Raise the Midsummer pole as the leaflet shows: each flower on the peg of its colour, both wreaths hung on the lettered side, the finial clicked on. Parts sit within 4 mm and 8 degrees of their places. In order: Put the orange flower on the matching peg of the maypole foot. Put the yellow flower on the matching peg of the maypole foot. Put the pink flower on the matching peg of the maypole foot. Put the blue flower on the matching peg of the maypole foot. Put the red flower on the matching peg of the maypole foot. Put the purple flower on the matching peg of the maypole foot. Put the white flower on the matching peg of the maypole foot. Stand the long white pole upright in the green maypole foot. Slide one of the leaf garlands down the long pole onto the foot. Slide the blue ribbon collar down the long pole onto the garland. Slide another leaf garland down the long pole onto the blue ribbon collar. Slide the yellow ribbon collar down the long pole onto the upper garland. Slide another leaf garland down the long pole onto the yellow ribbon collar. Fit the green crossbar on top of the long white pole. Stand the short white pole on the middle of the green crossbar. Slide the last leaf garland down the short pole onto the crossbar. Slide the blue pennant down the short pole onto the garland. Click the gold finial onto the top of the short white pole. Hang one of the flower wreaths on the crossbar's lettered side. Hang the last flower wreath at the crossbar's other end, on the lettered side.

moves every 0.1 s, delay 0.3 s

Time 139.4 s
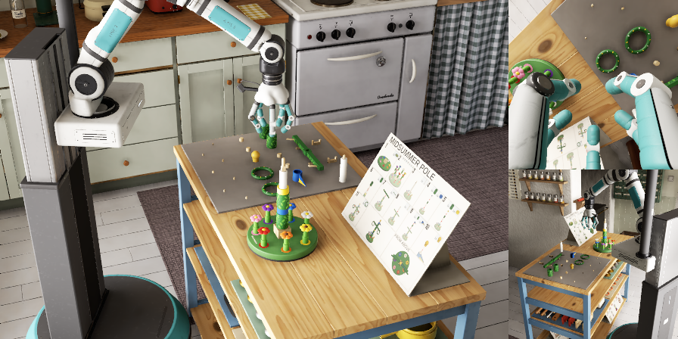C530 R511757751500600500595501532059t500462647i536488646m522531646r478531647l464489647e424643756

R497517552
R497516552
R498516551
R498516551
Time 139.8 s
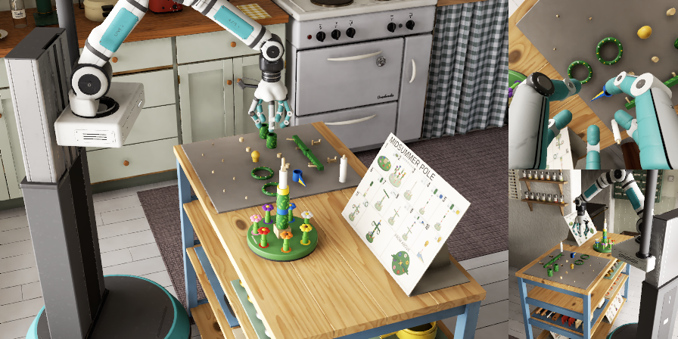C530 R511765774500600500595501532059t500462647i536488646m522531646r478531647l464489647e428646765

R497517551
R497516551
R498516551
R497518551
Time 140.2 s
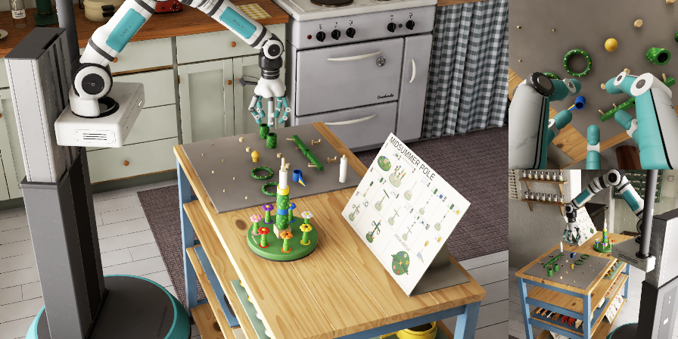C530 R511773798500600500595501532059t500462647i536488646m522531646r478531647l464489647e432652775

R496522548
R495529541
R494534532
R495530521
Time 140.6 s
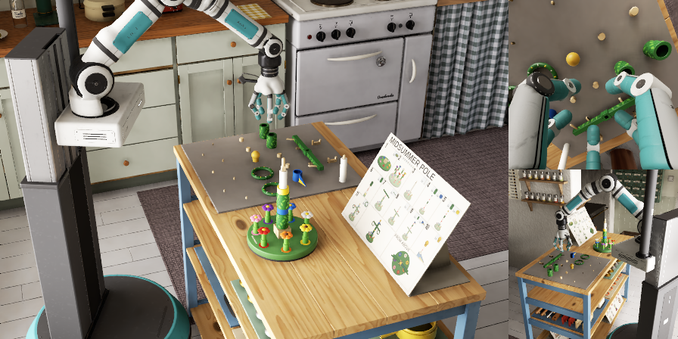C530 R511781821500600500595501532059t500462647i536488646m522531646r478531647l464489647e436661787

R496521511
R497510504
R498502500
hold
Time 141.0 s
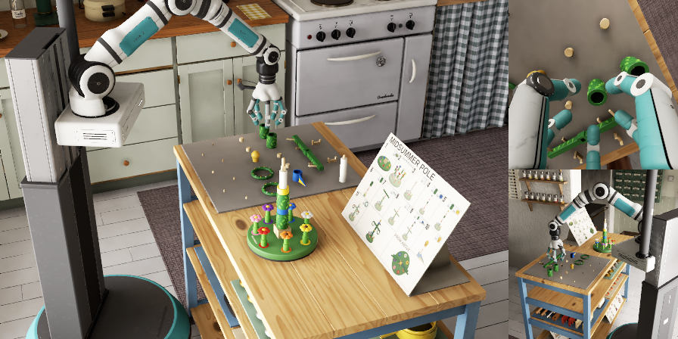C530 R510795834499600500595501532059t500462647i536488646m522531646r478531647l464489647e440670794

hold
hold
hold
hold
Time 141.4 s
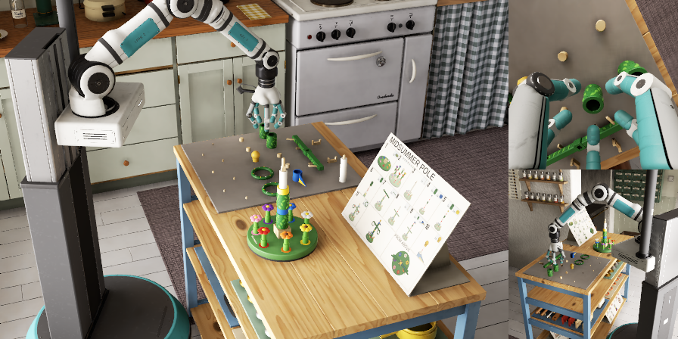C530 R510797835500600500595500532059t500462647i536488646m522531646r478531647l464489647e440670795

R499499498
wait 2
R499498499
hold
R502502498t500504500i497501500m499498501r502496500l503501500
R507509497499501500500t500508500i494502500m497495501r504494500l507502500
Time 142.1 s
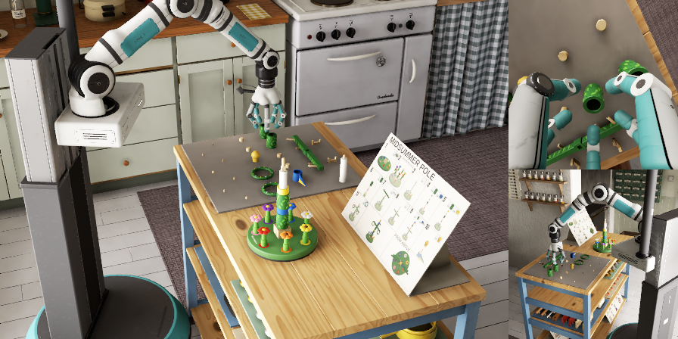C530 R510797834500600500595500532059t500462647i536488646m522531646r478531647l464489647e440670794

R510516496t500510500i491503500m495492500r506491500l510503500
R509522497t500511500i489503500m493491500r507491500l511503500
R506522497t500506500i490503500m496495500r504495500l505501500
R502518498t500505500i495502500m497496500r503495500l505502500
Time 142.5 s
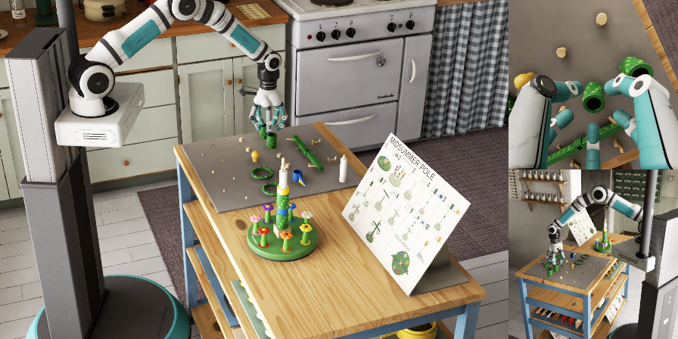C530 R513801833499600499595501531047t500469647i531490647m519527647r481526647l470490647e443675795

R500511499t500502499i499501499m499498499r502498499l502501499
R499504499t500507497i494502496m495492496r506492495l509503496
Rt500511495i487504493m491488493r509487492l514504493
Rt500512494i485505492m490486492r510486491l515505492
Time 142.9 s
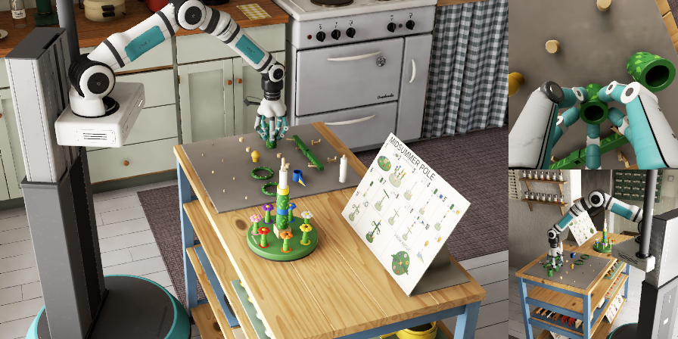C530 R515809833499600499595501531034t500476647i523492647m515521647r486520647l477493647e446681796

R499499500t500513494i485505493r510486492
hold
hold
Rt500512494
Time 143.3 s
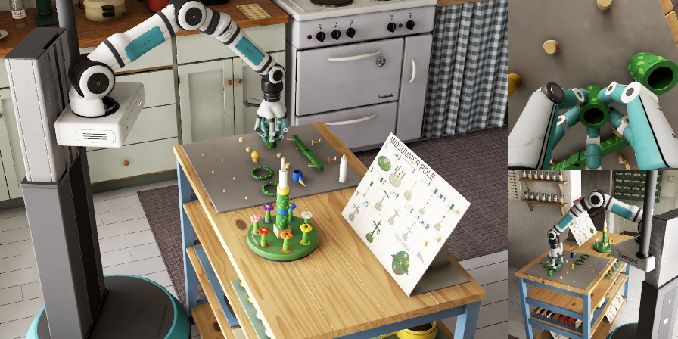C530 R514810833500600499595501531029t500478646i522493645m514519646r487518646l480493645e446681796

R499493499
R499483499t500511495i487504494m492487493r509487493l512505494
R499470498
R499458495i487503493m493487493r508488493l511505494
R499454485t500510495i487503494m493488494
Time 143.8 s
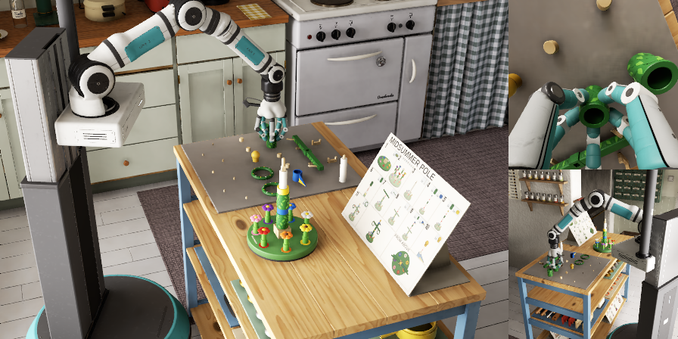C530 R515808833500600499595500531029t500478646i522493645m514519646r487518646l480493645e445679795

R498458472i488503494r507489494l510504495
R498465462m494489494
R498472455
R498477452t500509495i489503494l509504495
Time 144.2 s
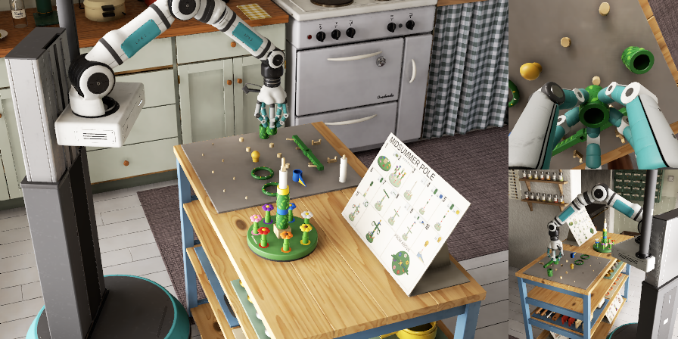C530 R514791828500600500595500531030t500477646i522493645m514519646r487518646l480493645e440666789

R498478451
R498477451
R498477451t500511495i487504494m493488493r508488493l511505494
R498477451t500513494i485504493m492486492r509487492l513505493
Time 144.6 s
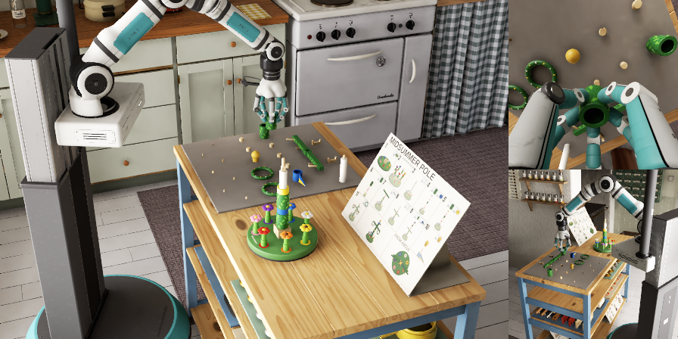C530 R513779809500600500595500531030t500477646i522493645m514519646r487518646l480493645e435655778

R499477452i485504492r509486492
R498477452
R498477451
R498477451
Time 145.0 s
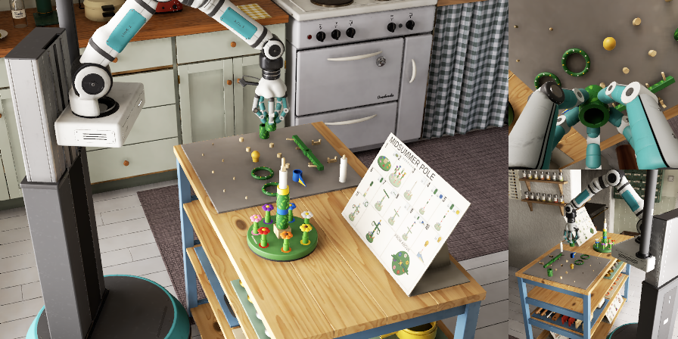C530 R512769787500600500595500531029t500478646i522493645m514519646r487518646l480493645e429648768

R498478451
R498478451500500500500
R498477451t500512494i486504493m493487493r508487492l512505493
R498477452
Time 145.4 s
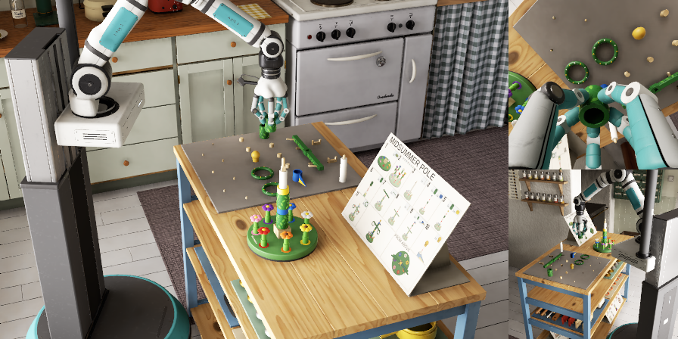C530 R511759766500600500595500531029t500478646i522493645m514519646r487518646l480493645e423643759

R498477452
R498478451
R499477451
R499479451
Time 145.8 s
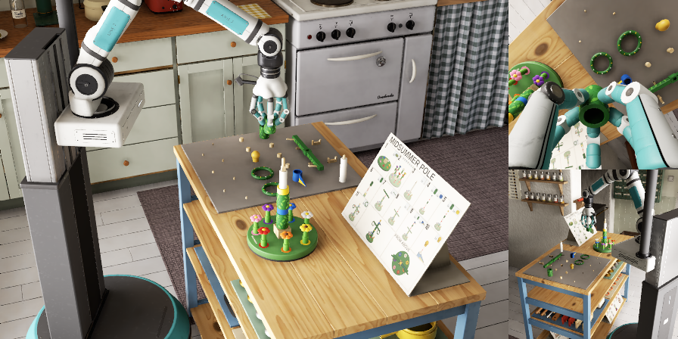C530 R510749744500600500595500531029t500478646i522493645m514519646r487518646l480493645e419640752

R502482450
R505487449
R509492449
R512496450
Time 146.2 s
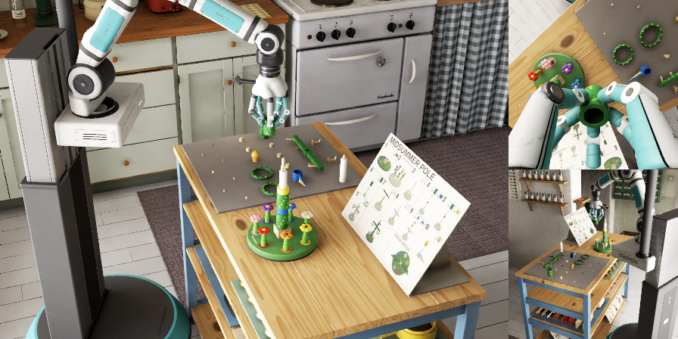C530 R509740723500600500595500531029t500478646i522493645m514519646r487518646l480493645e417641745

R514500452
R513502460
R509502471
R505500483
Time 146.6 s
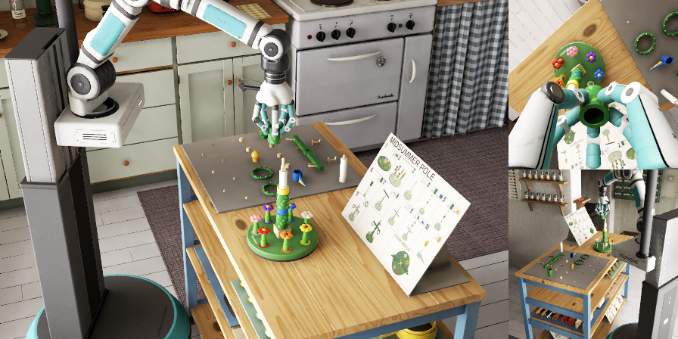C530 R513737700500600500595500531029t500478646i522493645m514519646r487518646l480493645e424647736

hold
hold
hold
hold
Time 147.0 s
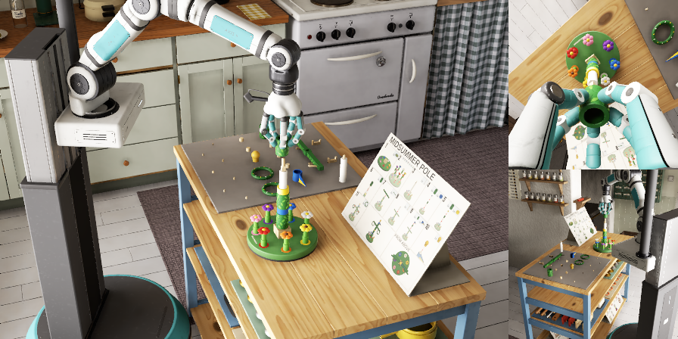C530 R517738689500600500595500531029t500478646i522493645m514519646r487518646l480493645e428651732

hold
hold
R499499501
hold
Rt501512494i485504493m493486493r507487493
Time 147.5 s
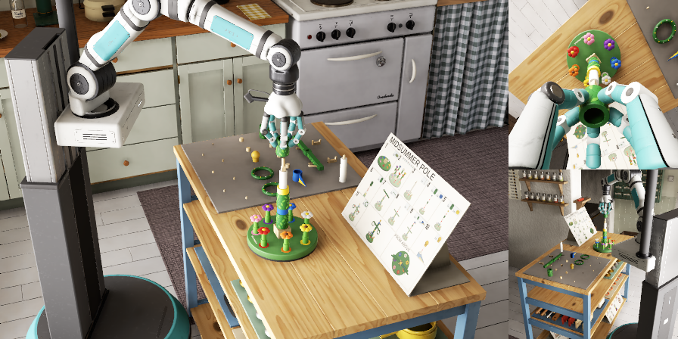C530 R517738689500600500595500531029t500478646i522493645m514519646r487518646l480493645e428651732

hold
hold
R499510499
R499521499
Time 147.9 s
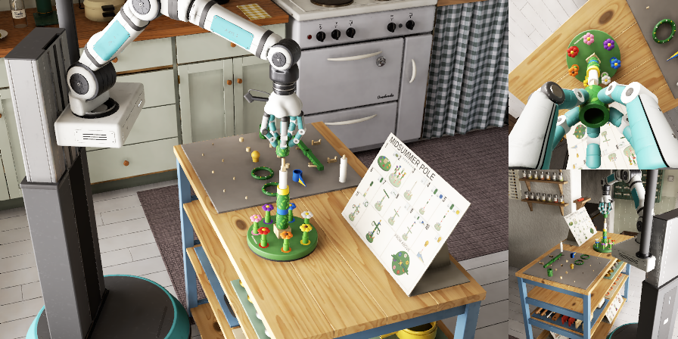C530 R517738689500600500595500531029t500478646i522493645m514519646r487518646l480493645e428651732

R500526499501500501500
R500525499
R499522499
R499517500
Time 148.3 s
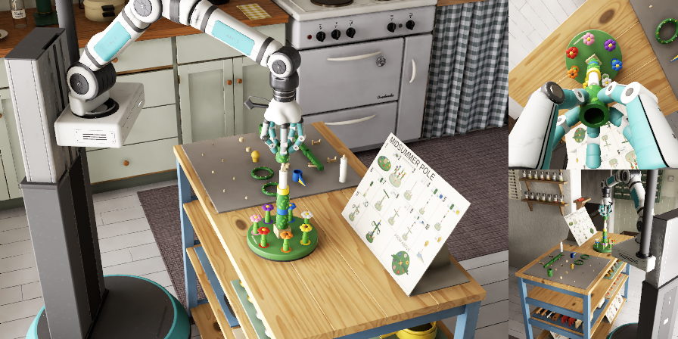C530 R517746689499600500595501531029t500477646i522493645m514519646r487518646l480493645e430653731

R499520500
R499524500
R499523500
R499520500
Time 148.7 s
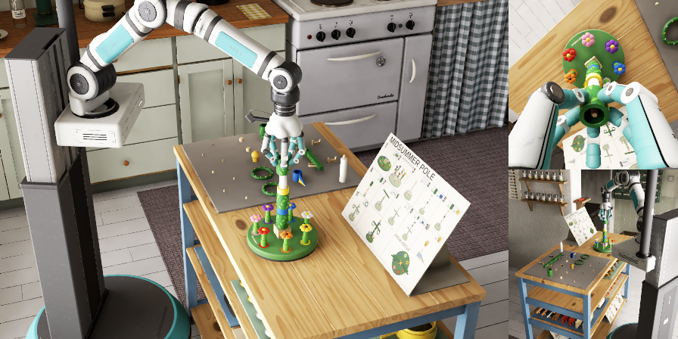C530 R517756689499600501595501531029t500477646i522493645m514519646r487518646l480493645e432656729

R498511500
hold
Rt501512494i485504492m494486493r506487493l511505494
hold
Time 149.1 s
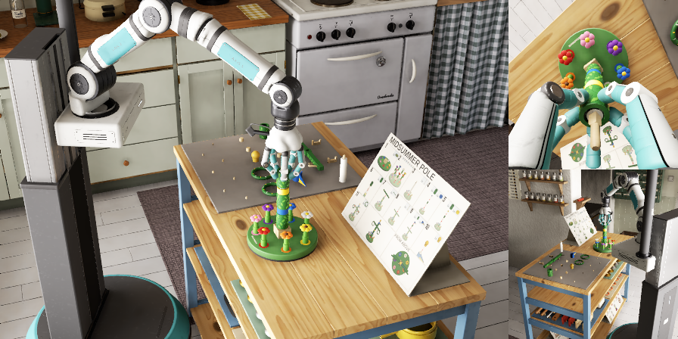C530 R517765688499600501595501531029t500477646i522493645m514519646r487518646l480493645e435659728

R500499500t501509496i489503494m495490495r504490495l508504496
R500500500t500503499i496501499m498496499r502497499l503501499
Rt500499500i501500500m500501500r500501500l499500500
hold
Rt500499499m501500499r500500499
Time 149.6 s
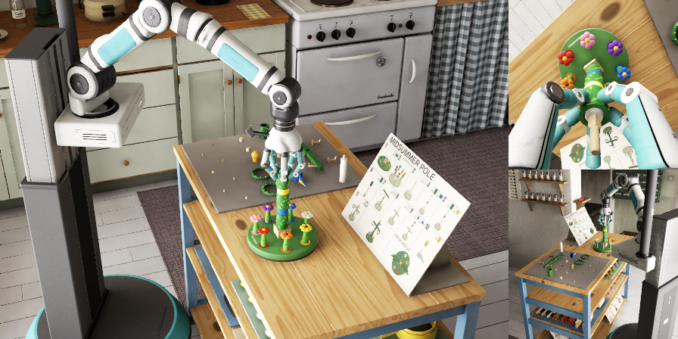C530 R517764688499600500595501531030t500477646i522493645m514519646r487518646l480493645e435659728

Ri501500500m501500500r499500500l499500500
Rt500497500i503499500m502502500r498502500l497499500
R499493500t500493500i507497500m504506500r495507500l492498500
R499486500t500490501i510497501m506508500r493509500l489497501
R498477501t500489500i512496500m507510500r492510500l487496501
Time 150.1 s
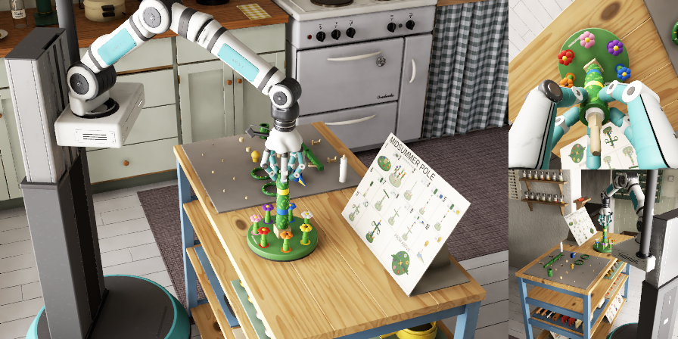C530 R517765688499600500595501531035t500475646i525492646m516521646r486520646l478492645e435659728

R498468502t500489500i512496500m507510500r492510500l487496501
R497459505t500489500i512496500m507510500r493510500l488496500
R496457510t500489500i511497500m506509500r493509500l489496500
R490472526i507498500
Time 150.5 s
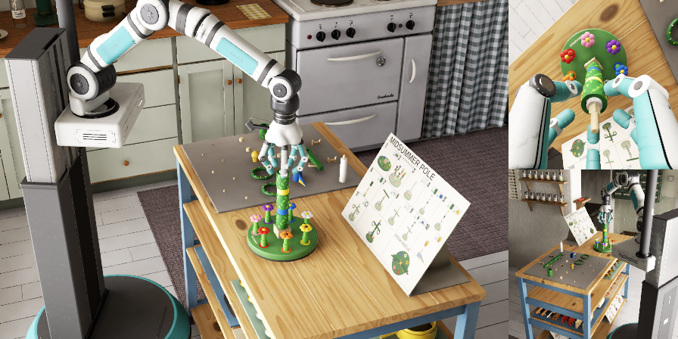C530 R517755689499600500595501531060t500462646i537488646m523531646r478530646l464488646e432655730

R486491542500499500500i503499500m502503500
R489503550500497500500
R495509551500496500500l499500500
R502515549500494499500
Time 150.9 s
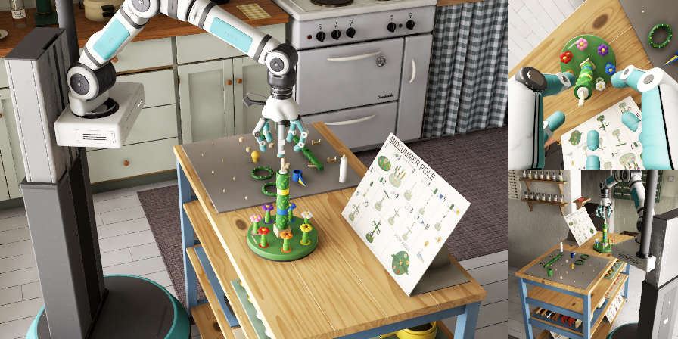C530 R514743700499600500595501532081t500451646i546485646m529539646r471539646l454485646e425647737

R507518547501493498500
R510519546501492498500
R512519546501491498500
R512520546500491498500
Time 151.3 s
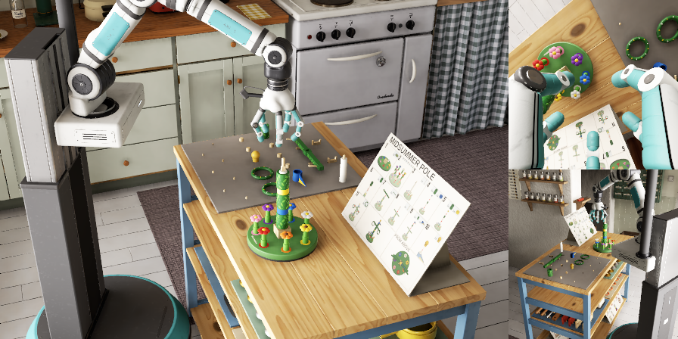C530 R516750722501600500592499540082t500451646i546485646m529539646r471539646l454485646e425645745

R512520545500492498500
R512519545501492498500
R512519545501492498500
R511520545501492498500
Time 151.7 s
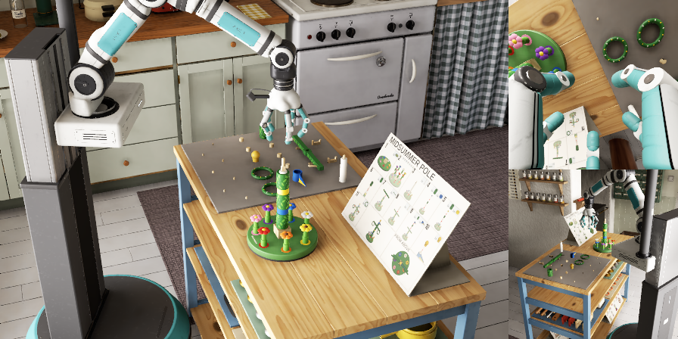C530 R522759743503600500586497551082t500451646i546485646m529539646r471539646l453485646e430648752

R512520545501491497500
R512519545500491497500
R512519545500492498500
R512520545501492498500
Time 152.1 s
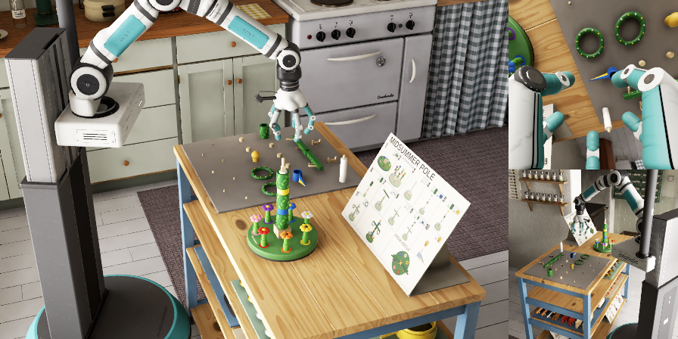C530 R529768763506600501578495562082t500451646i546485646m529539646r471539646l453485646e437654759

R512520545501491498500
R512519545501491497500
R511520545501492497500
R510522544500493498500
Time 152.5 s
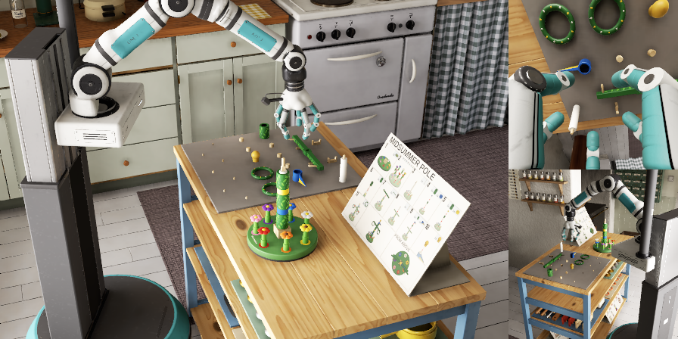C530 R535777784508600502569493572082t500451646i546485646m529539646r471539646l453485646e444662768

R508525541500493498500
R504531535501495498500
R499534527501497499500
R497529517
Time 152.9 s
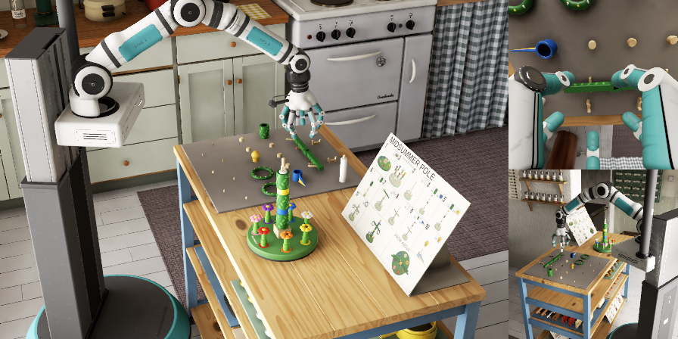C530 R541788804511599502560492580082t500451646i546485646m529539646r471539646l453485646e449674778

R496520510
R497509504
hold
hold
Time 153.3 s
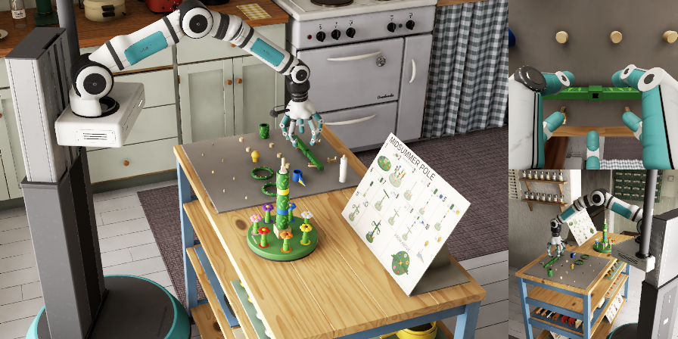C530 R541801813511599503558491581082t500451646i546485646m529539646r471539646l453485646e453683783

hold
hold
R499498498
hold
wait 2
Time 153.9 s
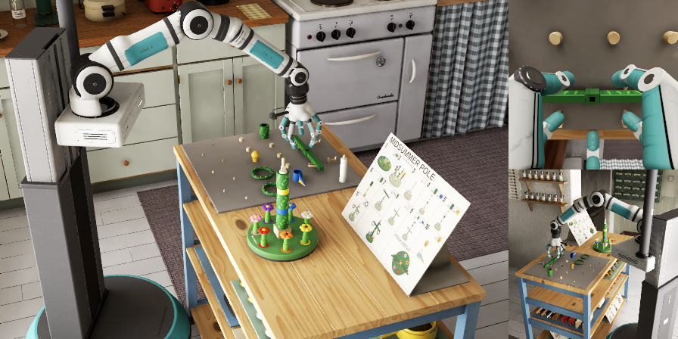C530 R541802813511599503558491581082t500451646i546485646m529539646r471539646l453485646e453683783

R505506501t500503500i497501500m498497500r502498500l503501500
R511513503t500507500i494502500m496495500r504495500l506502500
R513520504t500510500i491503500m494492500r506492500l509503500
R513523504500499499500t500511500i490503500m493491500r507491500l511504500
R507521502t500511500i489503500m493491500r507491500l511504500
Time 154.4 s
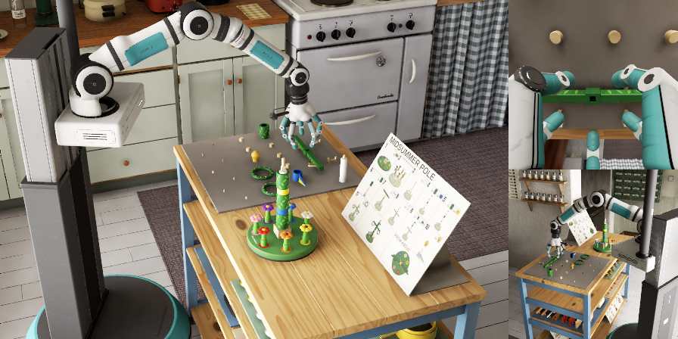C530 R543804813511599503558491581079t500452646i545485646m528538646r472539646l455485646e454688784

R501515500t500511500i489503500m493491500r507491500l511504500
R499507499t500511500i489504500m493490500r507490500l511503500
Rt500511500i489504500m493490500r507490500l511503500
R499499499t500504500i489504500m493490500r507490500l512503500
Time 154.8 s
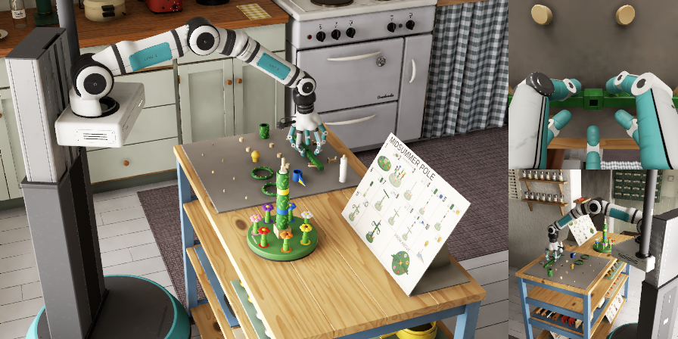C530 R547813815511599503557491582053t500466647i534489646m520528647r479529647l467489647e457698785

Rt500504497i494502497m498495497r503496497l506501497
Rt500512493i482505490m494487491r507490492l515502491
Rt500521488i473508482m490480485r512484485l522503485
Rt500521488i472508482m492479486r511484487l521502487
